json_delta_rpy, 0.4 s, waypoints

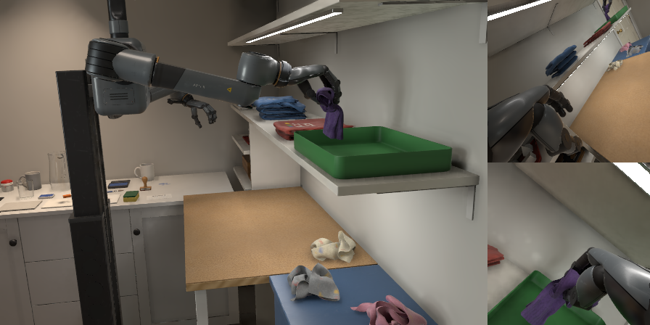R 617 -522 1360, 61 2 -79, 79 2 61, 5, tips 11 34 123, 24 54 125, 6 58 127, -13 50 122. L 359 524 1183, 28 -18 -94, -78 53 -33, 50, tips 17 -13 124, 27 -80 125, 6 -80 124, -16 -80 121. Base. Camera 223 -1634 1463, 14 97 -22, 99 -15 -4

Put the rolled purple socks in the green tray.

{"right": {"position": {"x": 29.1, "y": -2.3, "z": -31.9}, "rotation": {"roll": 0.1, "pitch": 2.9, "yaw": -1.3}, "grip": 0.00, "thumb": {"thumb_x": 8.7, "thumb_y": 30.4, "thumb_z": -12.5}, "index": {"index_x": -1.8, "index_y": -17.9, "index_z": -8.7}, "middle": {"middle_x": 0.0, "middle_y": -15.9, "middle_z": -7.4}, "ring": {"ring_x": 0.0, "ring_y": -3.1, "ring_z": -1.3}}, "left": {"position": {"x": -0.1, "y": 0.0, "z": 0.1}, "thumb": {"thumb_x": 0.1, "thumb_y": -0.4, "thumb_z": -0.1}, "index": {"index_x": 0.1, "index_y": -0.1, "index_z": 0.0}, "ring": {"ring_x": -0.1, "ring_y": 0.3, "ring_z": 0.0}}}
